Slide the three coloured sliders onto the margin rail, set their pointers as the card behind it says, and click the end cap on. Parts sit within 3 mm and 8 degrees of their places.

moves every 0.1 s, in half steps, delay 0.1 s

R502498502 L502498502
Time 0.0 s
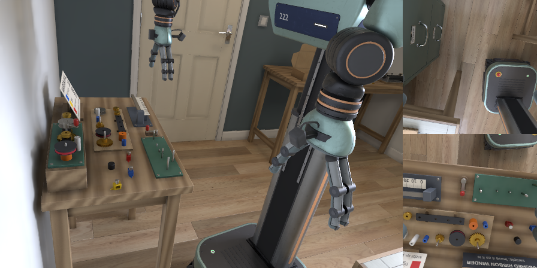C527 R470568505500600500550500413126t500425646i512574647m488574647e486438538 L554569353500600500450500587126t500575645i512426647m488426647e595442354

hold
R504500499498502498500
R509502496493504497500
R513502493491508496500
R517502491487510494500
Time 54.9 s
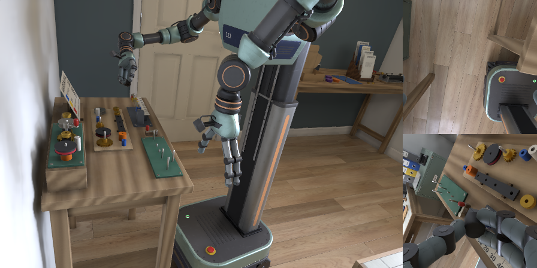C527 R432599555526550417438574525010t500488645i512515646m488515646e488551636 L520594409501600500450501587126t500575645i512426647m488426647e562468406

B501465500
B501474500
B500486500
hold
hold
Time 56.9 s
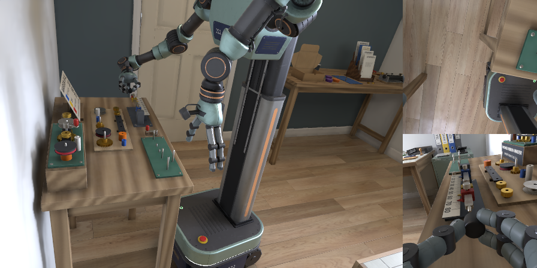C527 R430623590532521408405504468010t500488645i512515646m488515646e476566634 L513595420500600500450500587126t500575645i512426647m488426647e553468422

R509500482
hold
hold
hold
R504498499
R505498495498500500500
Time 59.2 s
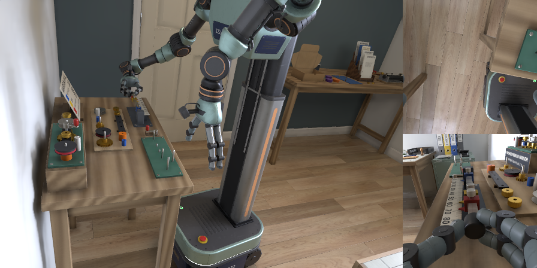C527 R433624582532519407406500467010t500488645i512515646m488515645e481569634 L512594421500600500450500587126t500575645i512426647m488426647e553468422

hold
R510496476498498500500
hold
hold
R509496482
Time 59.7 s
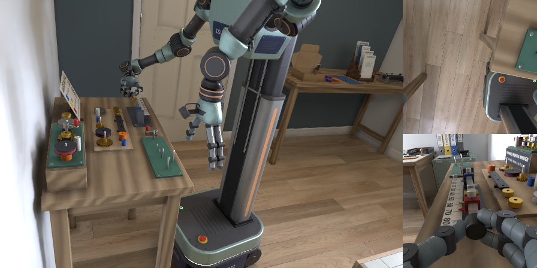C527 R433624582532519407406500467010t500489644i512516646m488517645e482569634 L513595421500600500450500587126t500575645i512426647m488426647e553468422

R506496487
R503496493
R502496498
R498496502
R497496507
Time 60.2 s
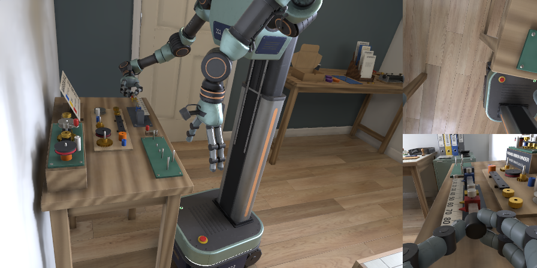C527 R433624582533519408406500466010t500489644i512516647m488517646e480569633 L513595420500600500450500587126t500575645i512426647m488426647e554468421

R497496507500500500500
hold
hold
R500498502
hold
R501498504
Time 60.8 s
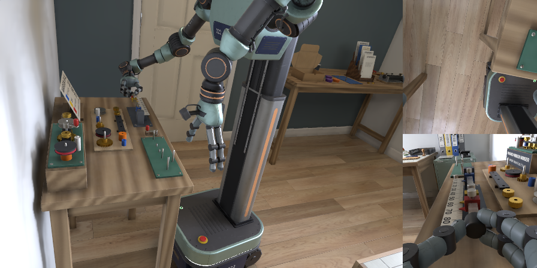C527 R433624583533519408406500466010t500489644i512516647m488516646e480569633 L513595420500600500450500587126t500575645i512426647m488426647e553468422

hold
R502498502
hold
R500498502
hold
R502498500
hold
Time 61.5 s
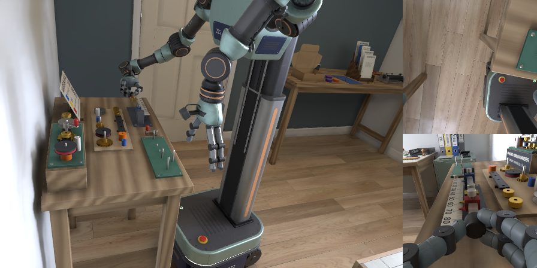C527 R433624582533519408406500466010t500489644i512516647m488517646e480569633 L513595420500600500450500587126t500575645i512426647m488426647e553468422

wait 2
R502498502t500524487i500480491m500481493
R501498504t500509496i500492497m500492498
R499496506t500499500i500501500m500501500
R499496506t500498500i500502500m500502500
R499498506t500497500i500503500m500503500
Rt500497499i500503499m500504499
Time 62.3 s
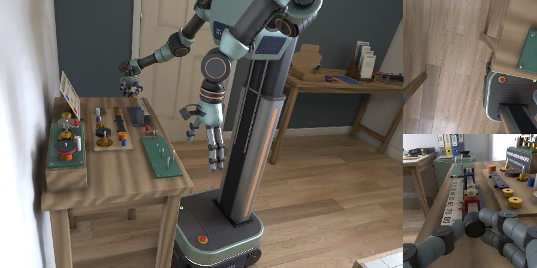C527 R433624583533519408406500466014t500487645i512518647m488518646e480569633 L513595420500600500450500587126t500575645i512426647m488426647e553468422

Rt500490500i500507500m500507500
Ri500505500m500505500
Ri500503500m500502501
hold
Rm500499500
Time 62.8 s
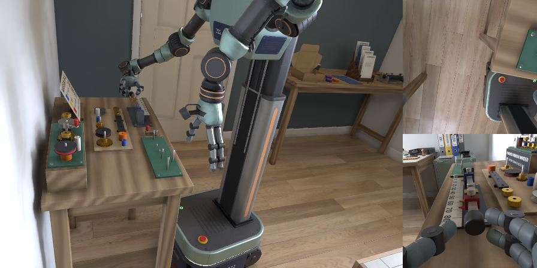C527 R433624584533519408406500466030t500477645i512524647m488525646e479569633 L513595420500600500450500587126t500575645i512426647m488426647e553468422

Rm500499500
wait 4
R498476511t500492500i500508500m500508500
R494452522t500485500i500514500m500514500
R491440530
R491438530t500491500
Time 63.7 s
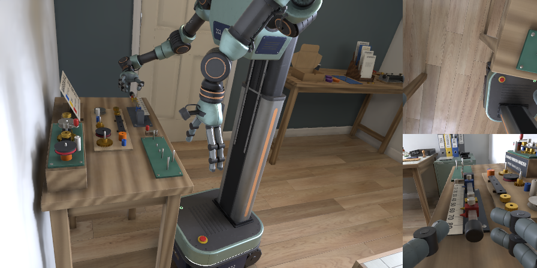C527 R431617587533519408406500466047t500467645i512532647m488532647e480566637 L513595420500600500450500587126t500575645i512426647m488426647e553468422

R493442526i500504500
R495454519
R498474511
hold
hold
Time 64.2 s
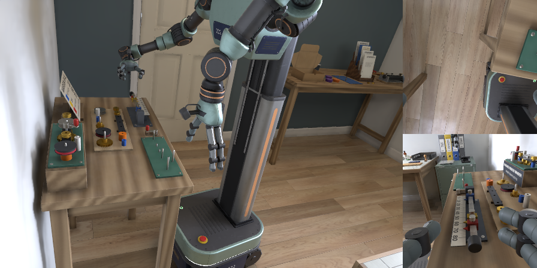C527 R429606592533519408406500466059t500461645i512537647m488537647e481558647 L513595420500600500450500587126t500575645i512426647m488426647e553468422

R502498500
hold
hold
hold
hold
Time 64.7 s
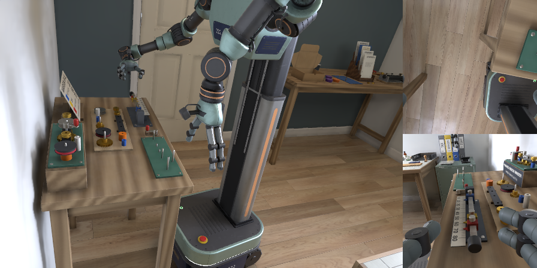C527 R429606592533519408406500466059t500461645i512537647m488537647e481558647 L513595420500600500450500587126t500575645i512426647m488426647e553468422

hold
hold
hold
hold
hold
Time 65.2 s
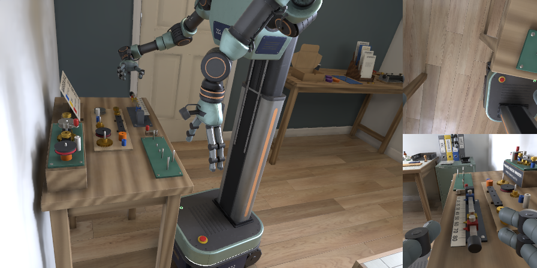C527 R429606592533519408406500466059t500461645i512537647m488537647e481558647 L513595420500600500450500587126t500575645i512426647m488426647e553468422

done
